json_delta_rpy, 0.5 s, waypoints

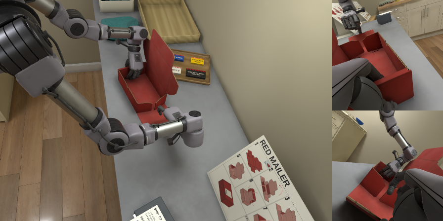R 461 -258 65, 4 44 -90, 8 90 44, 29, tips 16 16 108, 24 77 109, 5 44 74, -11 40 66, -27 38 60. L 463 86 19, -33 6 -94, 10 99 3, 4, tips 16 -31 125, 21 -50 125, 5 -51 123, -11 -51 118, -29 -50 109. Base. Camera 27 -720 986, 41 44 -80, 83 -55 12

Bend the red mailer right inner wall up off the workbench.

{"right": {"position": {"x": 2.4, "y": 52.6, "z": 17.5}, "rotation": {"roll": 14.3, "pitch": -1.1, "yaw": -0.2}, "grip": 0.28, "thumb": {"thumb_x": -0.9, "thumb_y": 1.2, "thumb_z": 0.5}, "index": {"index_x": -0.1, "index_y": 0.2, "index_z": -0.1}, "middle": {"middle_x": 0.0, "middle_y": -0.5, "middle_z": 0.7}, "ring": {"ring_x": 0.0, "ring_y": 0.0, "ring_z": 0.1}, "little": {"little_x": 0.3, "little_y": 0.1, "little_z": -0.1}}, "left": {"position": {"x": -7.8, "y": 3.8, "z": -9.2}, "rotation": {"roll": 0.5, "pitch": 1.3, "yaw": 0.8}, "grip": 0.00, "thumb": {"thumb_x": 1.1, "thumb_y": -21.4, "thumb_z": -7.9}, "index": {"index_x": -1.0, "index_y": 8.6, "index_z": -3.6}, "middle": {"middle_x": 0.0, "middle_y": 2.2, "middle_z": -0.6}, "ring": {"ring_x": 0.0, "ring_y": -3.7, "ring_z": 2.5}, "little": {"little_x": -0.1, "little_y": 1.5, "little_z": 0.1}}, "base": {"forward": 0.1, "left": -0.2, "turn_left": 0.0}}
